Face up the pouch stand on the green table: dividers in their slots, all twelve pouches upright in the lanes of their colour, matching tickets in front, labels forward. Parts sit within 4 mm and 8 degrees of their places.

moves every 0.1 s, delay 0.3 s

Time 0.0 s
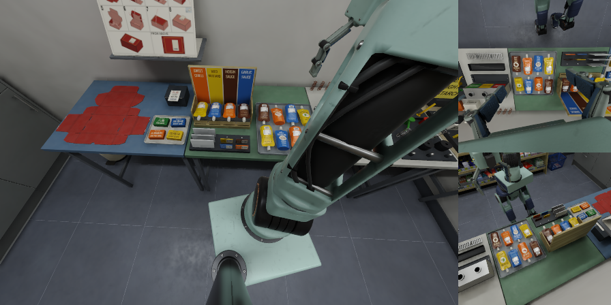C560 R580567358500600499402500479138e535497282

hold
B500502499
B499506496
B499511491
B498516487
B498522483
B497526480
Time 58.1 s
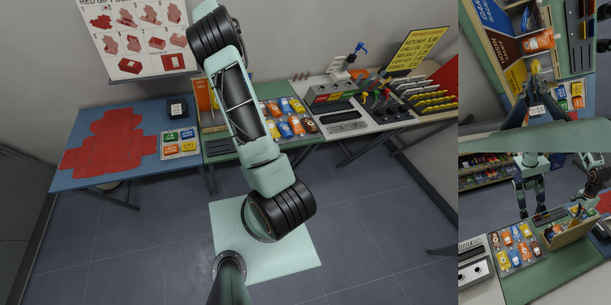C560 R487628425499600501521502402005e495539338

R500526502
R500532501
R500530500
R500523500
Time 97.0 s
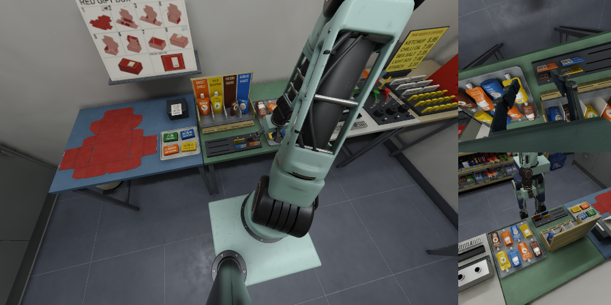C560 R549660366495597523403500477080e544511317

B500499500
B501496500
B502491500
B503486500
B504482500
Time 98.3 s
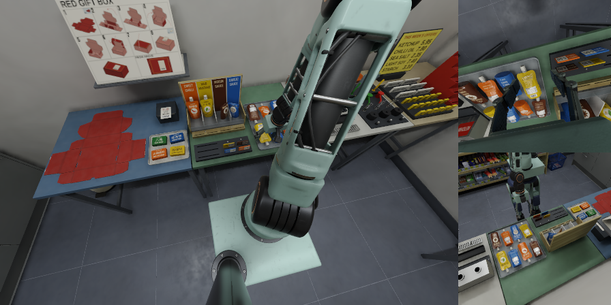C560 R549660366495597523403501477080e544511317

B508463500
B508464501
B509464501
B508467500
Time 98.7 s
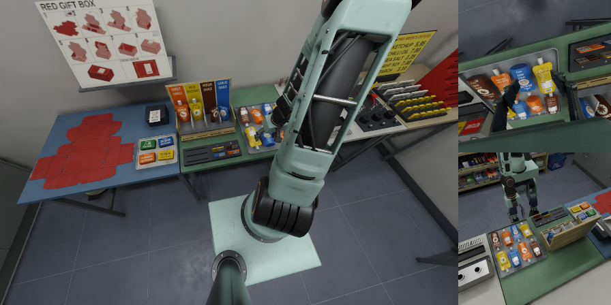C560 R549660366495597523403500477080e544511317

B507469500
B506471500
B506474500
B505478500
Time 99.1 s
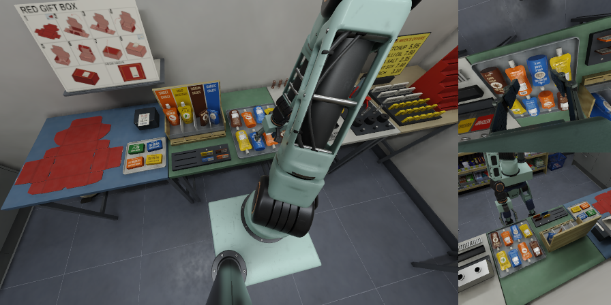C560 R549660366495597523403500477080e544511317

B504482500
B503486500
B502491500
B501496500
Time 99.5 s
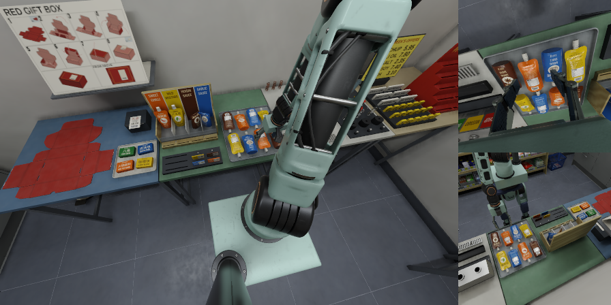C560 R549660366495597523403500477080e544511317

hold
hold
hold
hold
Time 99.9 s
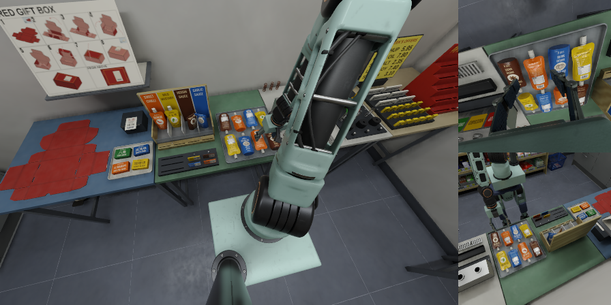C560 R549660366495597523403500477080e544511317

R499506502503500501496
R499510503505500501500
R500510503506500502500
R498512504508500502492
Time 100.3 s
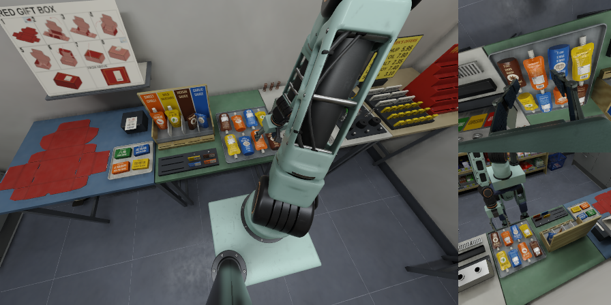C560 R549660367495597524403501477080e544511317

R498516508511500503500
R498516512514500504500e579553484
R496518512515500504500e566557486
R495521509512500503500e547554494
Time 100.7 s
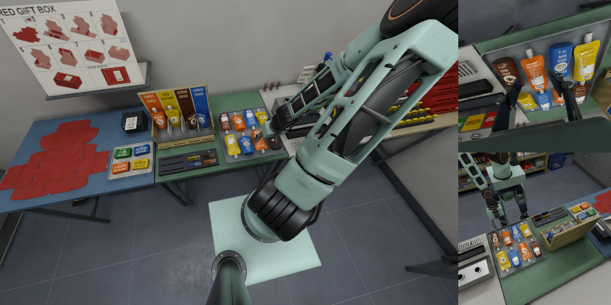C560 R548666368493594534403501477068e569518314

R496526505508500502500e533550500
R498525501504500501500
R500519498
R501513496
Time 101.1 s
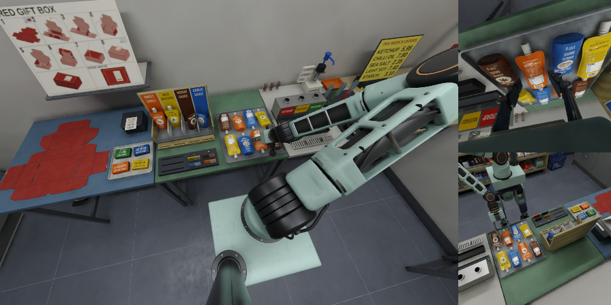C560 R546674373488585551403501477068e596541310

R501507497500500500490
R500503498
hold
hold
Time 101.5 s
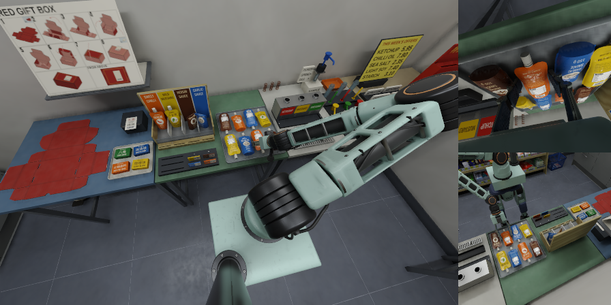C560 R546682372488584553403500477068e603553311

R500500500500500500490
R500499500500500500490
R500498500500500500490
R500498500500500500490
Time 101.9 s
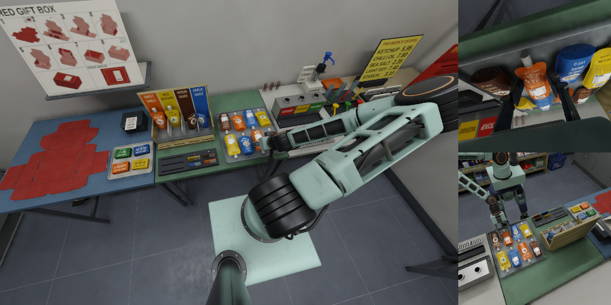C560 R546682372488584553403500477057e603554311

R500498500500500500491
hold
hold
R500498501497500500500
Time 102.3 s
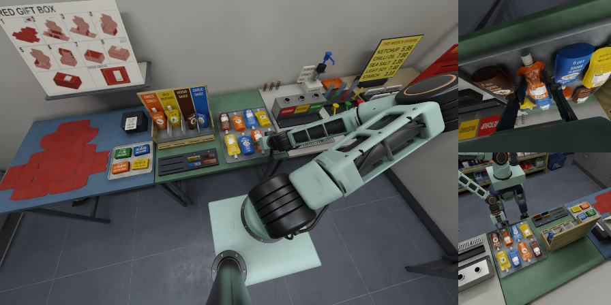C560 R546681372488584553403500477039e603554310

R500496502492499499500
R499494502488499497500
R499492503485500496500e444453530
R499490503484500496500
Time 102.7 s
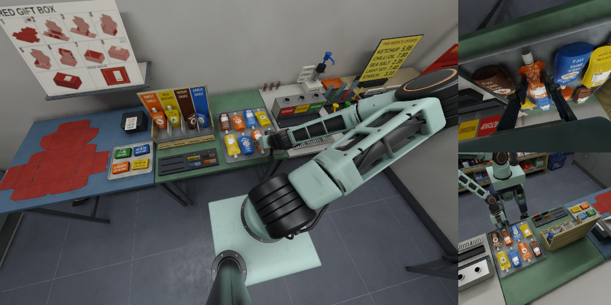C560 R546681372488586550403500477036e602551311

R499492500487500497500
R499492500491501498500
R501495497493501498500
R501497496493500498500
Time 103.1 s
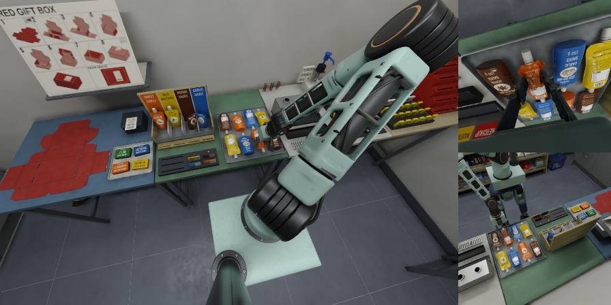C560 R546678373492595530403500476036e578533324

R500495498493500498500
R500493501494500498500
R501494498494500497500e445502507
R504493488488500496500e443506506
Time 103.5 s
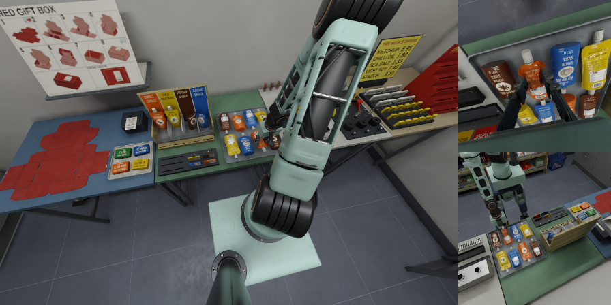C560 R547676371494598519403499477036e551524331

R506489476481500495500e437511505
R508487469476500494500
R508488470474500493500
R507489480474499493500
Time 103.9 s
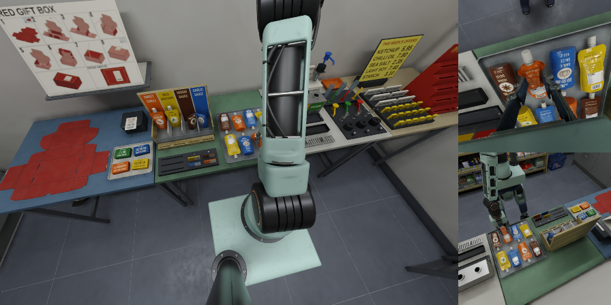C560 R547672368498600504403499477036e525524334

R503491493474499493500
R500494505474500493500
R497497513475500494500
R496499516475500495500e501561528
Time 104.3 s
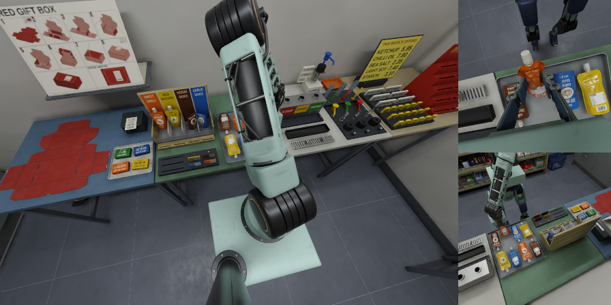C560 R550667359507594467403499477036e506533338

R495500518475500495500
R495502517477500495500
R496504516479500495500
R498504511485500497500
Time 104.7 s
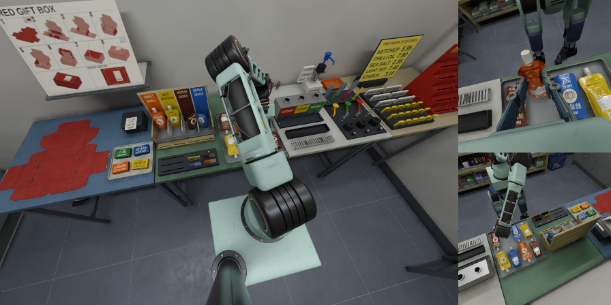C560 R549665365515574435403500477036e502556349

R498504505492500499512
R499503501497501500500
R499502500500501500519
R500503501
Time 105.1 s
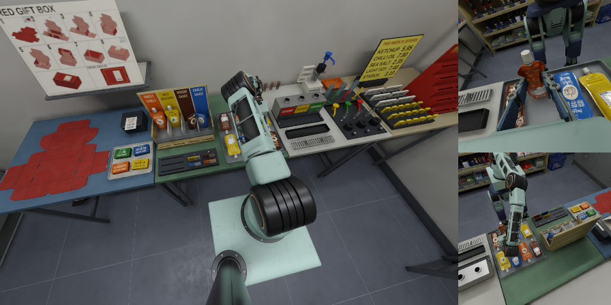C560 R548667371520552417403500477036e510583357

R500504501500500501513
R500505500
R500505500500500500522
R500503500
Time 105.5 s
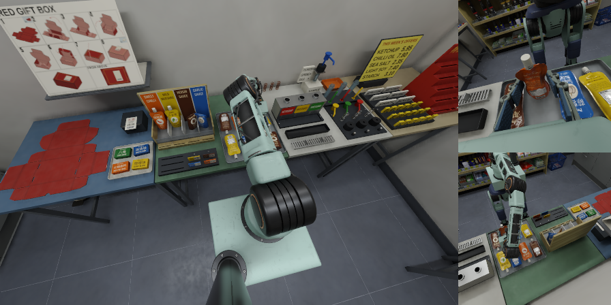C560 R547668371519551416403500477059e512586358

hold
hold
hold
R500495500504500501500
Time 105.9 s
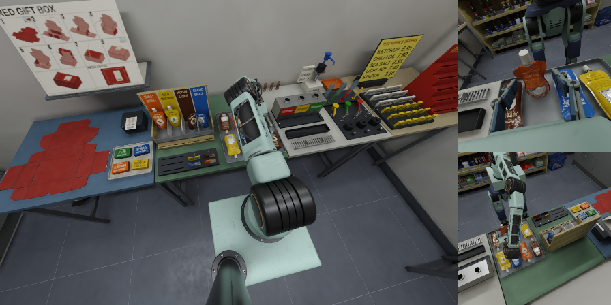C560 R547669371519551416403499477085e513588358

R500487500511500502500
R500476499519500504500
R500468499525500506500e476417477
R500463499528497508500
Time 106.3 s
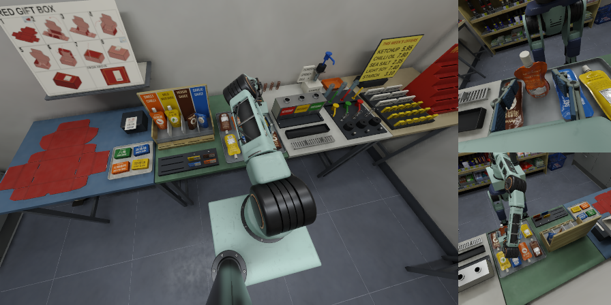C560 R547668371518555419403499478085e511585357

R501464498528491511500
R501467497526483514500
R501472496521474515500
R501479497516466514486
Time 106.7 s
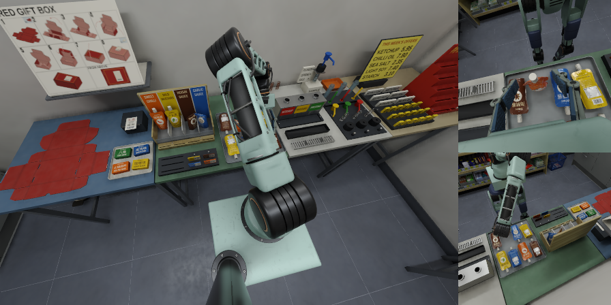C560 R548654371513583446404498474085e503552348

R501486498512460512500
R501491498509457510473
R500494499507455508500e520480478
R500495499506454507479
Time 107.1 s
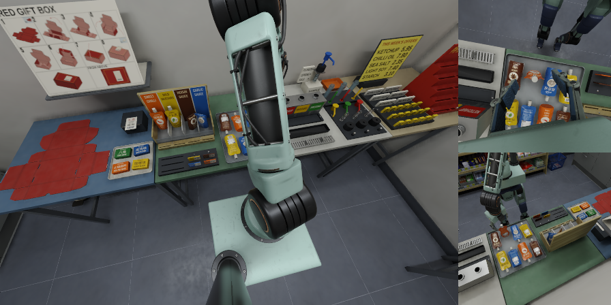C560 R548644369508597479425491434082e508520327

R500496499505455506500
R501497499505463505487
R500498499504473504500
R500498499502484502500
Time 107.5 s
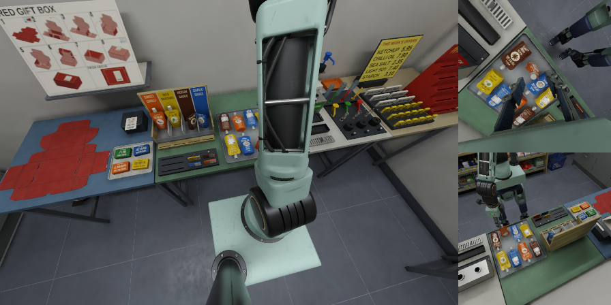C560 R548641368504600494485495401047e519510316

R500499500501492501500
R500500500500497501500
hold
hold
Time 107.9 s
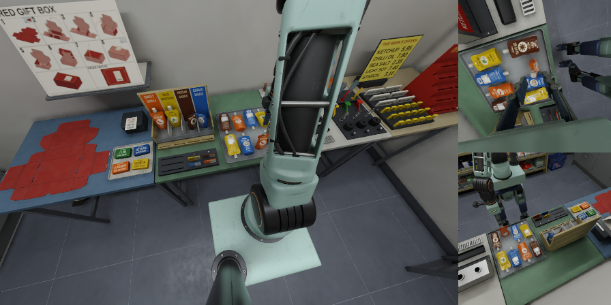C560 R548640368501600500522500402040e525506312

hold
R500505501
R499511502
R499520502
R499527501500501500500
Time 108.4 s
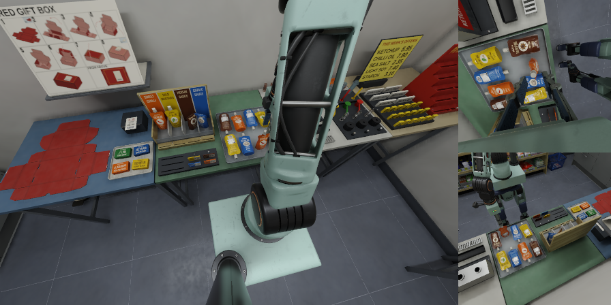C560 R548640368500600500523500403040e526506312

R500533500
R500533500
R500530500e501516521
R500524500
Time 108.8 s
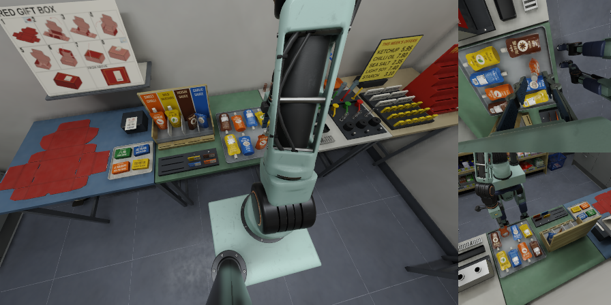C560 R547648369500600499522499403040e526510318

R500516500
R500507500501500500470
hold
R500500500
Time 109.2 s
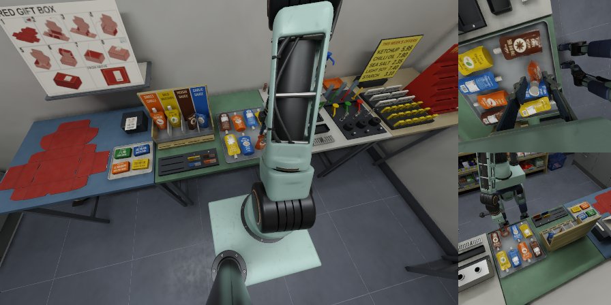C560 R547661368500600499522499403040e527517327

hold
hold
hold
hold
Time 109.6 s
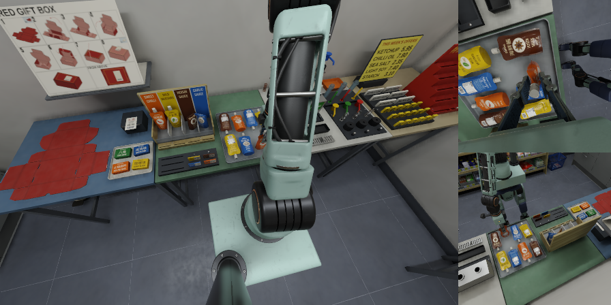C560 R547663368500600500522500403020e528518328

R500497500
R500492500
R500483500
R498475500
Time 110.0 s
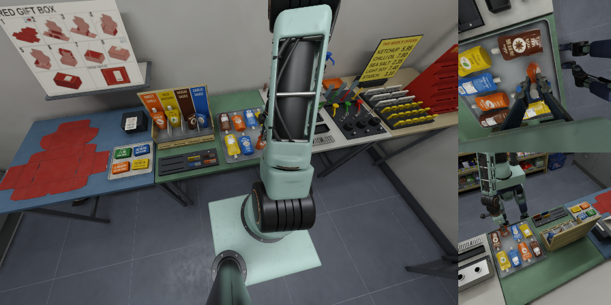C560 R547663368500600500522500403011e528518328

R489469501
R478468502
R462473504
R449479506
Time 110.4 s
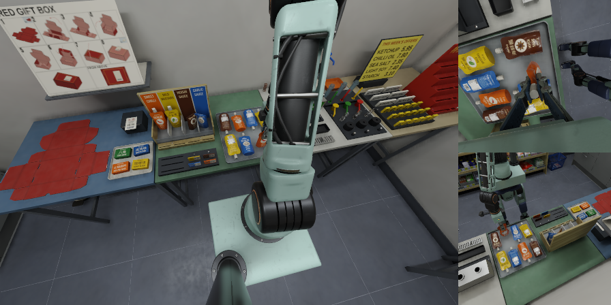C560 R547657369500600500522500403011e527514323

R441483507e473496486
R440484506e473498488
R442485506
R442487506
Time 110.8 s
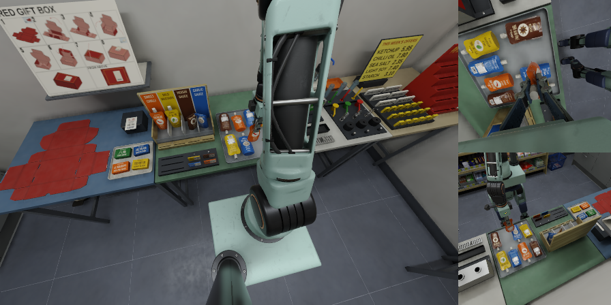C560 R532645370500600500522500403011e519508314

R443492506
R445496506
R447499506
R445500505
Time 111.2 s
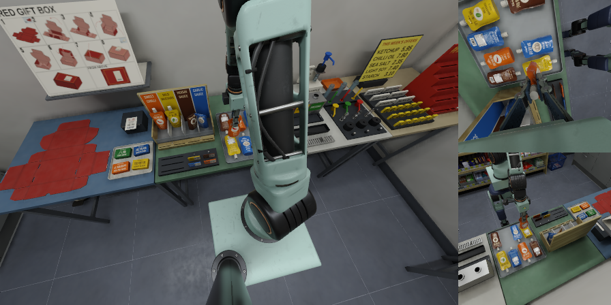C560 R506639373501600500522500403011e508508309

R446500505e475512501
R445499506501500501500e474513501
R447500506e476514502
R447500506e476516504
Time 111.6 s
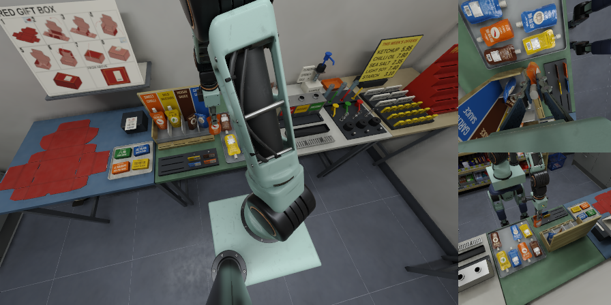C560 R482638376501600500522500403011e499512310

R447500505e476518504
R445499505
R446499506
R447500507
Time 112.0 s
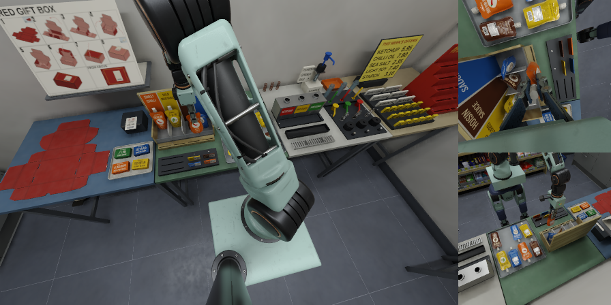C560 R458638379501600500522500402011e487519311

R448500510
R449500513501500501500
R453500515
R458499514
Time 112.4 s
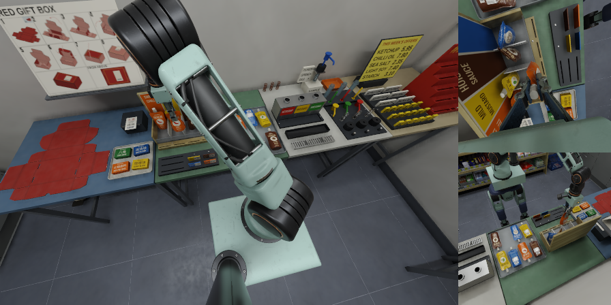C560 R434638381501600500522500403011e476529314

R467499512
R478499509
R487498506
R493499503
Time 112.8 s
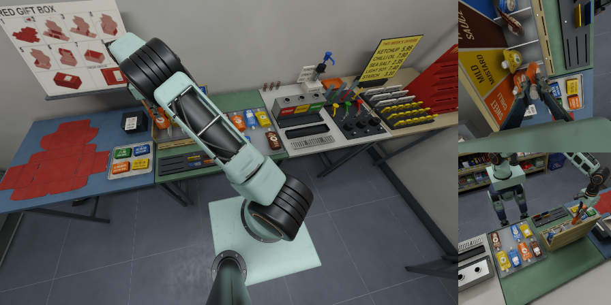C560 R413638387501600501522500402011e467547321

R497499501
R499499500
hold
hold
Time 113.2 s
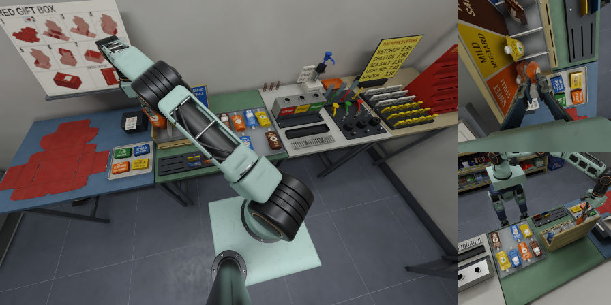C560 R406638390500600501522501402011e465557324

hold
hold
hold
hold
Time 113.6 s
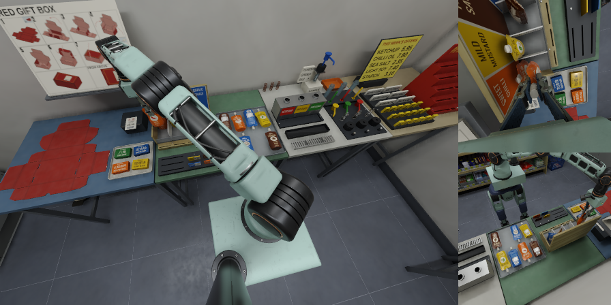C560 R406638390500600501522501402011e465557324

R500500500
R500504501500501500500
R501510501
R501518501
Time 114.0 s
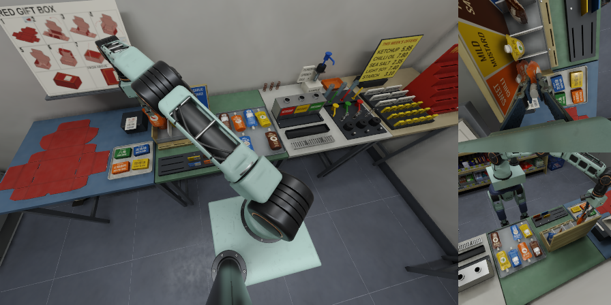C560 R406638390500600501522501403011e465557324

R501525500
R501528500
R500528500
R500521500
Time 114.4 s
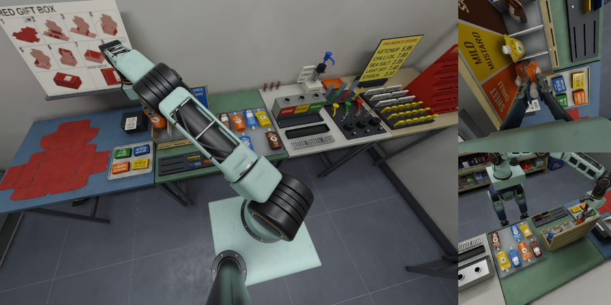C560 R406643390500600501521501402011e464559325

R500515500
R500508501
R500505500500500500514
hold
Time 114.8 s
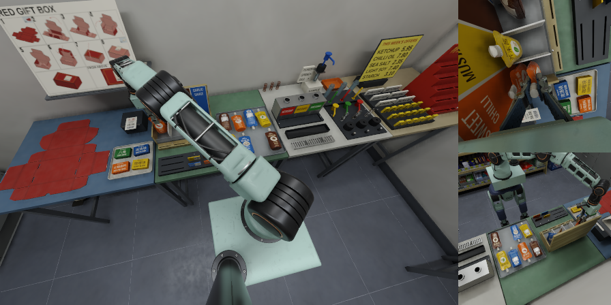C560 R406654390500600501521501402011e463563326

R500501500
hold
R502501500
R507500501e500492495
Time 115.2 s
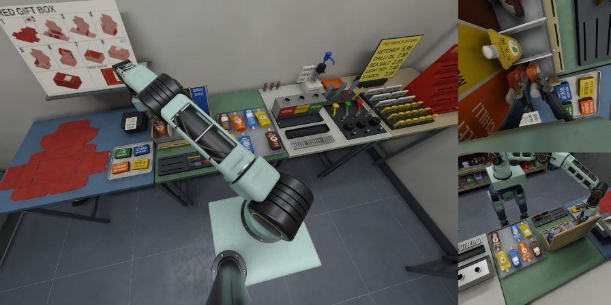C560 R406657390500600501521501402021e463565326

R513500503
R516500504
R518498504
R511486502
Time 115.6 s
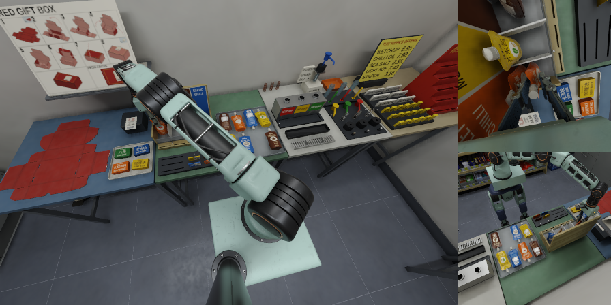C560 R408657390500600501521501402025e463563325

R504472500
R501462500
R501457500500500500516
R504463501
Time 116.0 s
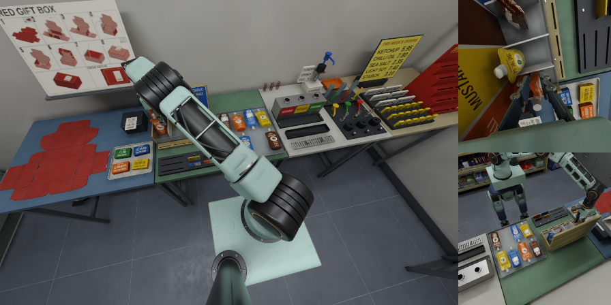C560 R414655392500600501521501402025e465557325

R508472502500500500529
R509482502
R507489501
R504495501
